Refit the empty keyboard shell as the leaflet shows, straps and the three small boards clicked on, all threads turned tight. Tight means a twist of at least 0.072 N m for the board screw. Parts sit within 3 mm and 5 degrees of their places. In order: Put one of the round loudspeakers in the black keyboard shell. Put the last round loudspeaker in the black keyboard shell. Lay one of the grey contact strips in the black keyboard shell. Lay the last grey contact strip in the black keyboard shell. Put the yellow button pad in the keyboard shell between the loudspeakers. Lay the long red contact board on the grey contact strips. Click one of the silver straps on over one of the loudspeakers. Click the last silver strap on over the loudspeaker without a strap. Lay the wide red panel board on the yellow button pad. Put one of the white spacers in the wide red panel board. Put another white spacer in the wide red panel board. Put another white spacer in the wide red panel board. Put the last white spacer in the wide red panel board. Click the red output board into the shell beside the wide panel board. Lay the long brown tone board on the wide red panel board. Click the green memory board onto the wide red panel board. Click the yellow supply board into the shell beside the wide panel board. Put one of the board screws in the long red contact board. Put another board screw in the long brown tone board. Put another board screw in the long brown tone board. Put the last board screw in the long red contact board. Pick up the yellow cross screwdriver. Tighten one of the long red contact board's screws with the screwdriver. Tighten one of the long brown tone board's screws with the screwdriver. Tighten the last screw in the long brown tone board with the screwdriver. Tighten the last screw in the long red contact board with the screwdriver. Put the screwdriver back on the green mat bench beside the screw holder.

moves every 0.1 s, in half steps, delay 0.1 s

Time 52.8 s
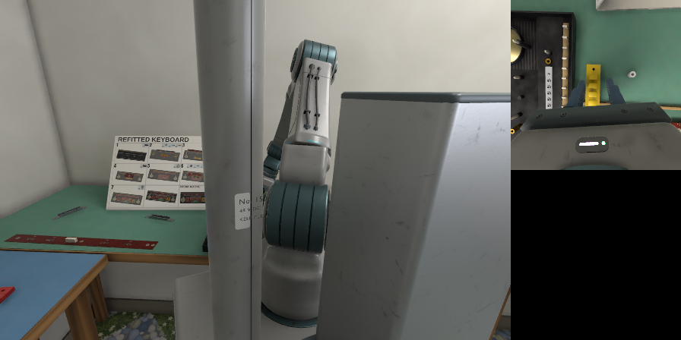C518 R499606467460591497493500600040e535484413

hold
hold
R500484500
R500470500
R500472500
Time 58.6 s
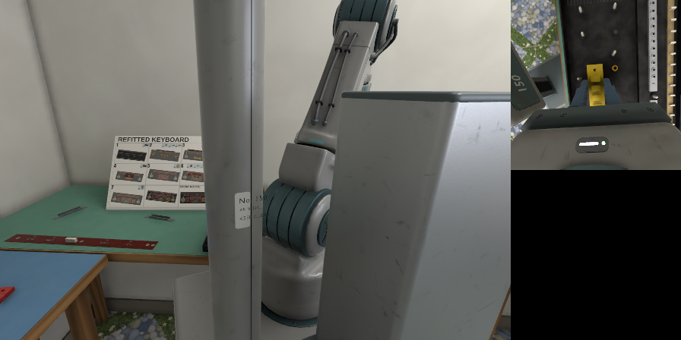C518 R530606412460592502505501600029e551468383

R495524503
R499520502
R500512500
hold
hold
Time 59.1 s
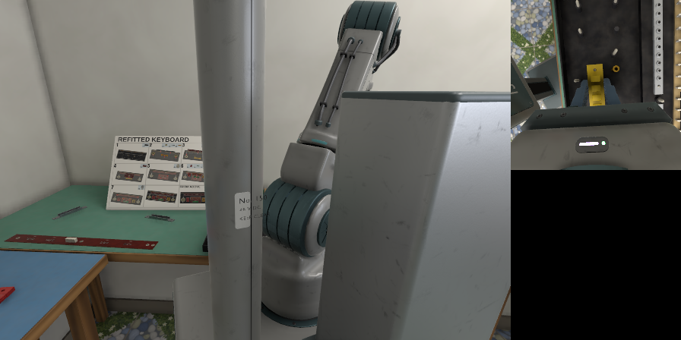C518 R529610413459591501505501600029e555471386

R500504500500500500510
R500504500500500500507
hold
hold
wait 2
R499480498
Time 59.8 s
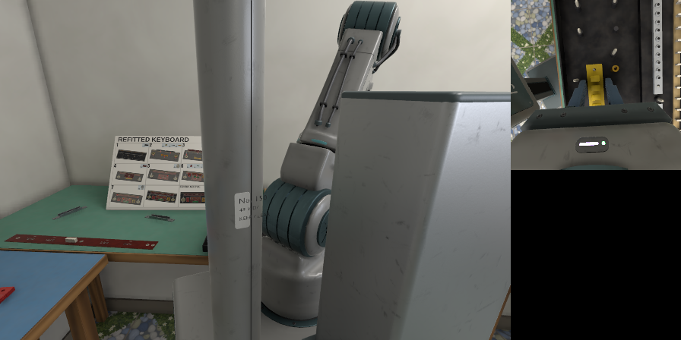C518 R529610413459591502505501600035e555471386

R494452498
R474422503501500498500
R448412508499500496500
R413432515500500494500
R384462521500500494500
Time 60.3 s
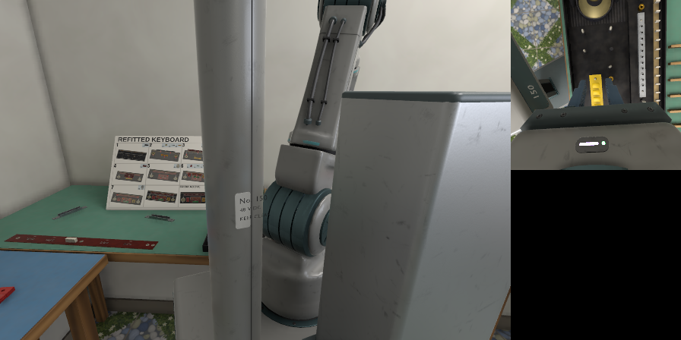C518 R520593414462593502506501600036e536460373

R366486524500502492500
R362496525500502492500
R360500525500500492500
R361500527498500491485
R361500527498500491500
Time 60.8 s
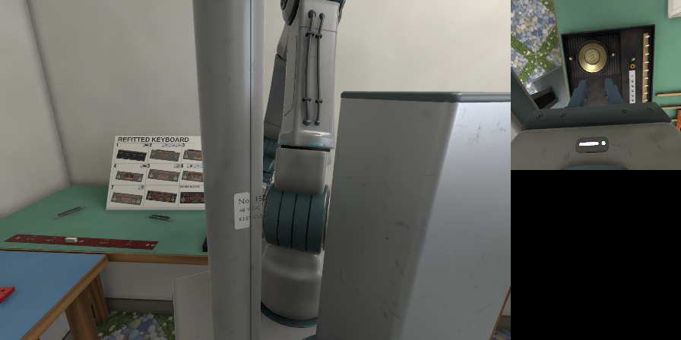C518 R486592421470595501506501600036e521460377

R360500525500502492500
R362500525500502492500
R362500525500502492500e408522524
R362500523500502492500e403526520
R361500521500502492500
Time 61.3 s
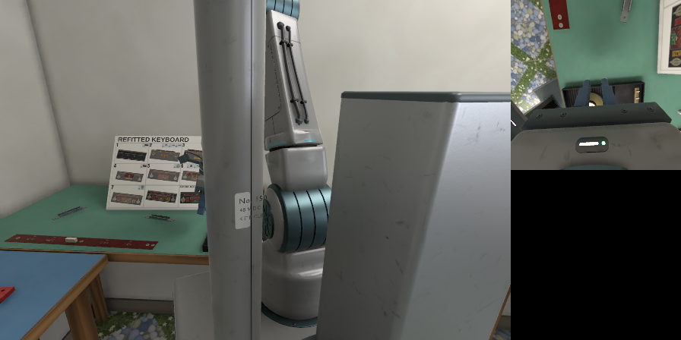C518 R452592427478598501507501600021e500465385

R361498514500500492500
R360500508500500492500
R362498496501500490500
R362498488501502490500
R363498478500502492500
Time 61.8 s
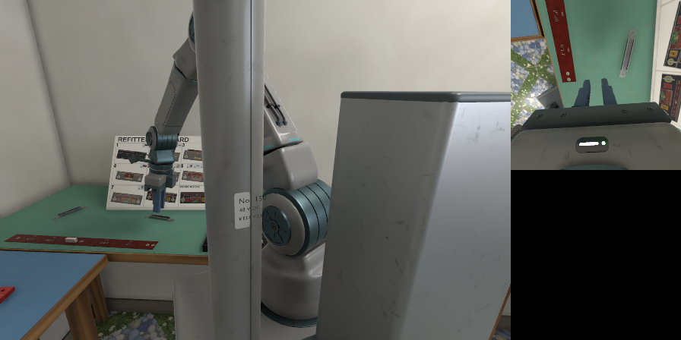C518 R417592429487599501507500600021e477475387

R365500470500502492500
R367500464500500492500
R365500462500500492500
R367502462498500491500
R371508463498500491500e408590480
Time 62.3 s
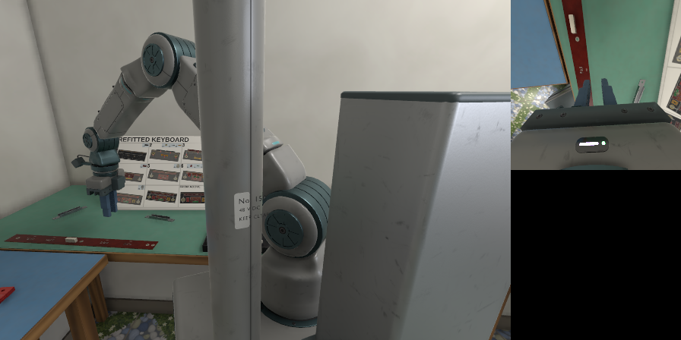C518 R383593421495600500508500600021e454491384

R381528466500500492500
R396546470502500494500
R432558483
R464554494500502500500
R488532499
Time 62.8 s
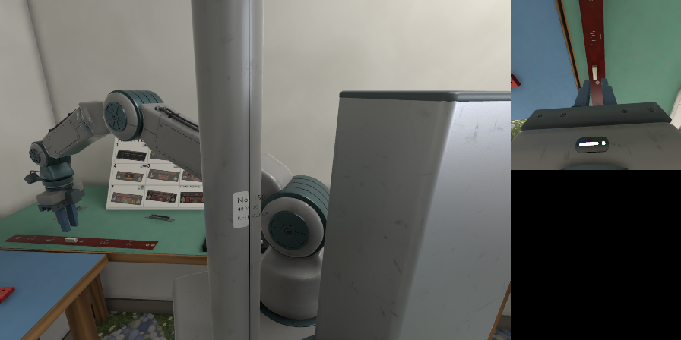C518 R362604415501600500508500600021e437514381

R496512501
hold
hold
hold
R502514501
R500528500
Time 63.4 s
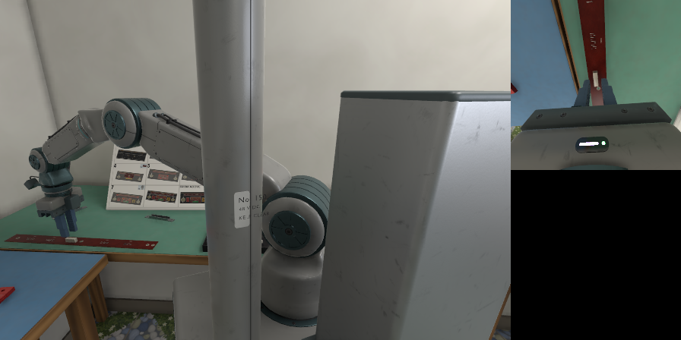C518 R361605415500600500509500600021e437516381

R500536500
R500530500
R502518501
hold
hold
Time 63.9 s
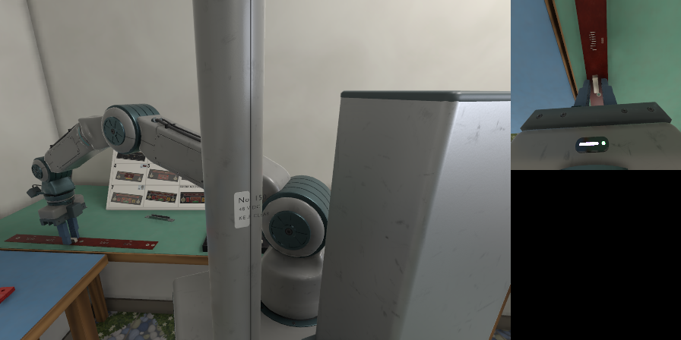C518 R361612415500600500509500600021e436519382

R500500500500498500479
hold
R500500500500500500500
hold
hold
hold
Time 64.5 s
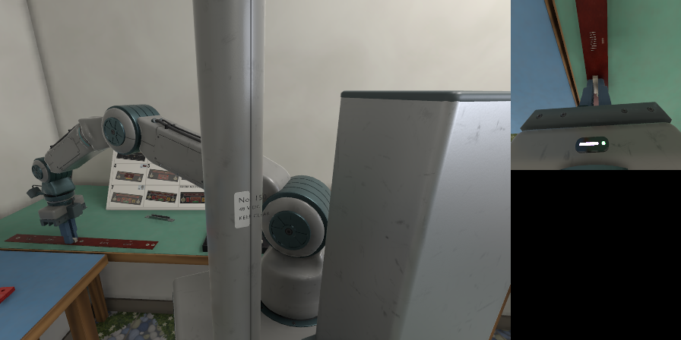C518 R361612415500600500508500600008e436519382

R500478500
R502450499
R515412500500506500500
R534396499500514500500
R564402502500530500500
R596426500500544500500
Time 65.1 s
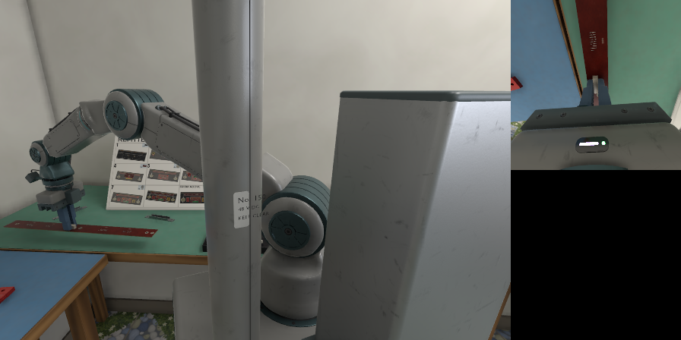C518 R365595415500600500515500599008e443503379

R616458500498554499500
R623480500498558499500
R625496500498558499500
R627500501498558499500
R627500501498558499500
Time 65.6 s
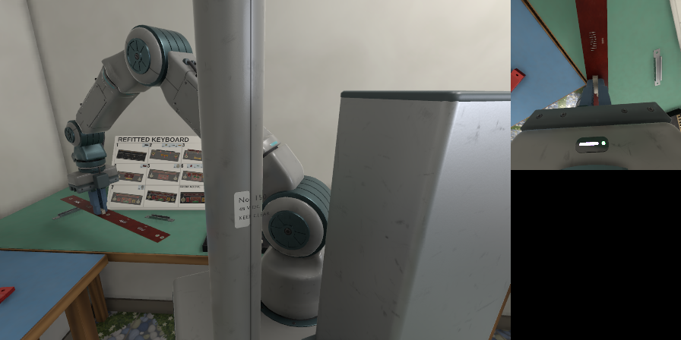C518 R394587414499600500559500581008e461480374

R627500501499560498500
R625502500499558498500e556456472
R625502500501558498500
R625502500500558500500
R625500500500558500500
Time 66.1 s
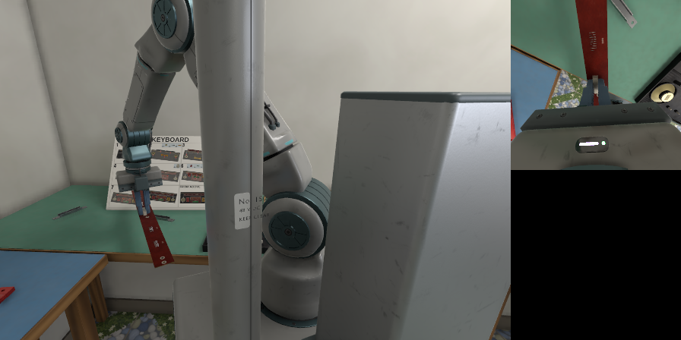C518 R426587414500600500591500541008e476468368

R624500502498558499500
R624500504498558499500
R623500508498558499500
R624500510499558498500
R622500518499558498500
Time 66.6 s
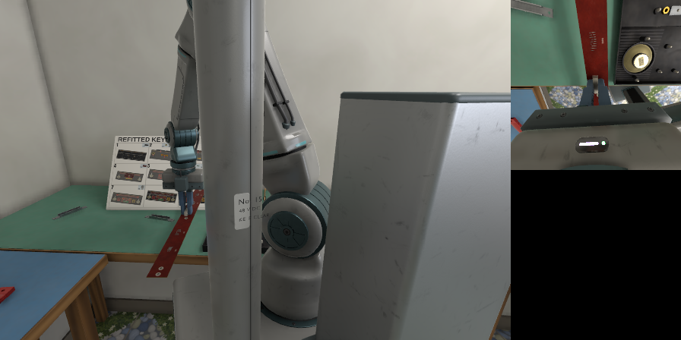C518 R457587415499600500600501491008e490461365

R620502524500558500500
R620502530500558500500
R619500534500558500500
R618500538499560498500
R618500540501560498500
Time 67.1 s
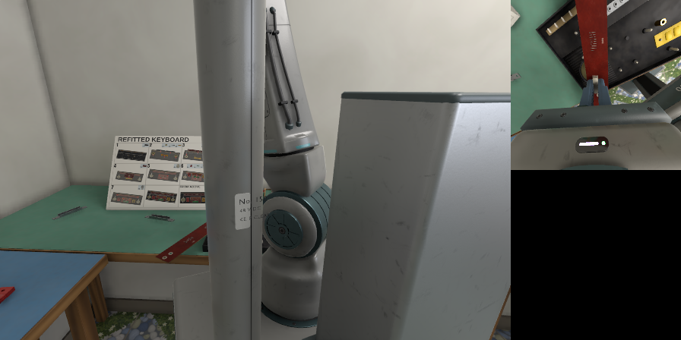C518 R487587422499600500582501443008e500459368

R620500540500558500500e508504529
R620500540500558500500
R620500540500558500500
R617502542501558498500
R620502540501558498500
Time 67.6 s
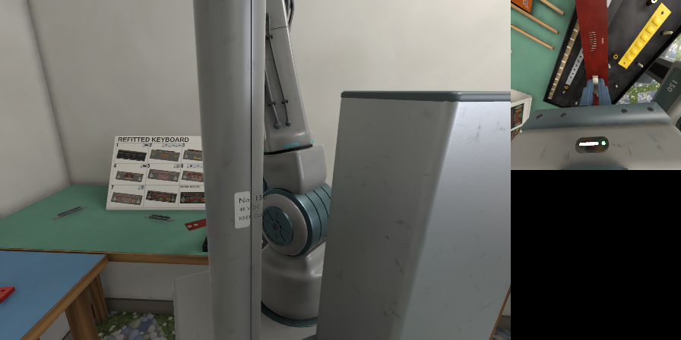C518 R517587431499600500543500410008e502461377

R617508542498558499500
R612524538500556500500
R600542535500548500500
R566552523501532498500
R530552513501514498500
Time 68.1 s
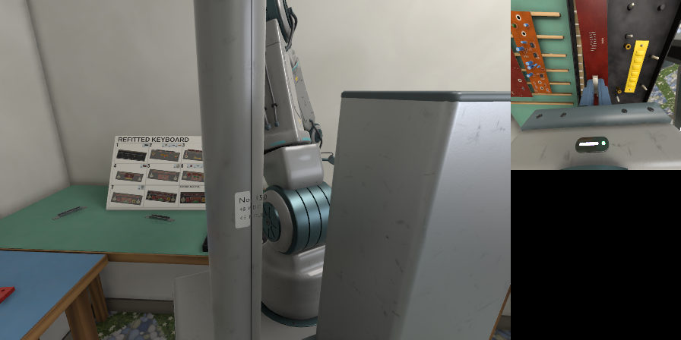C518 R545593440499600499498499400008e505470397

R505534504
R500514500502500501500
hold
hold
R498498499
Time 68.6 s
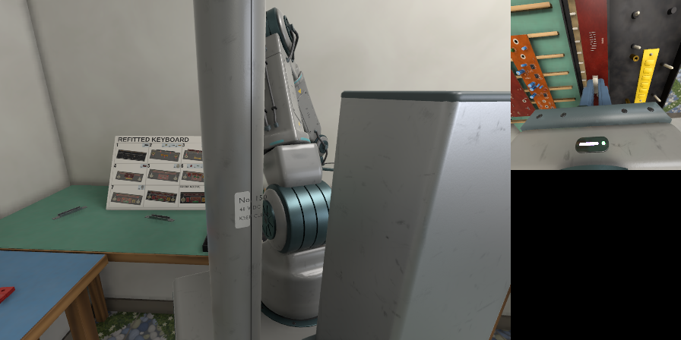C518 R547599441500600500494500400008e507472400

hold
hold
R498498499
hold
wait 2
R504514499499500498500
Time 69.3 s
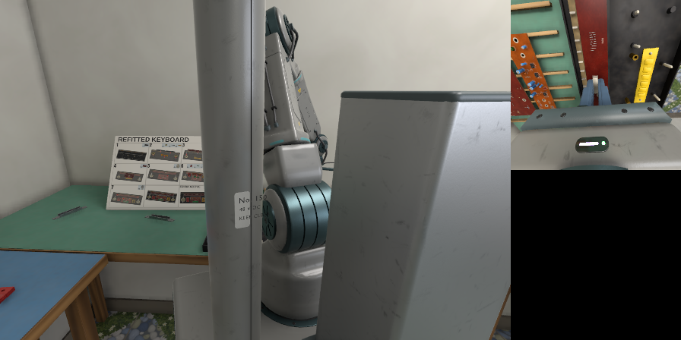C518 R546599441500600500494500400008e506472400

R507528498
R507532498499500498500
R504526499
R502524501
R500526500
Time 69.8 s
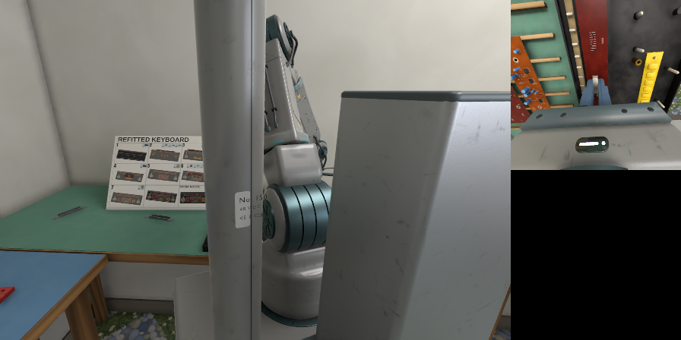C518 R548605440501600499494499400008e508476405

R500528500
R500534500
R500536500
hold
hold
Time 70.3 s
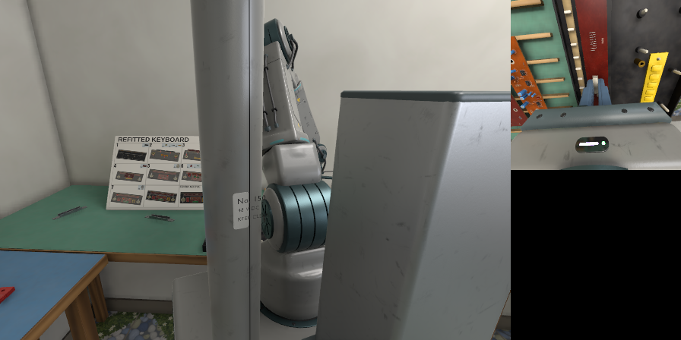C518 R548607440502600500494500400008e508476406

R500522500
R500514500
R500506500
R500498500498500499510
R500498500500500500507
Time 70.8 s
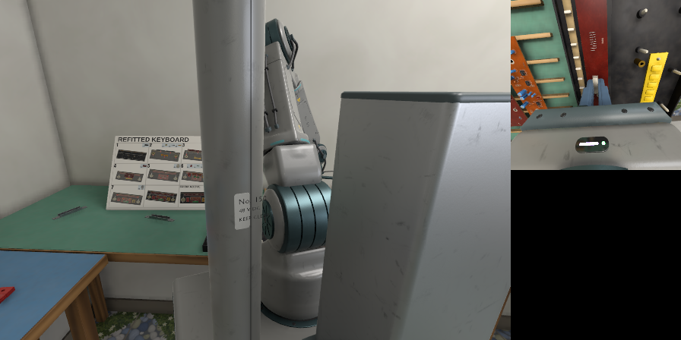C518 R548607440502600499494499400018e507476405

R500498500500500500500
R501498498
hold
hold
R500500500
hold
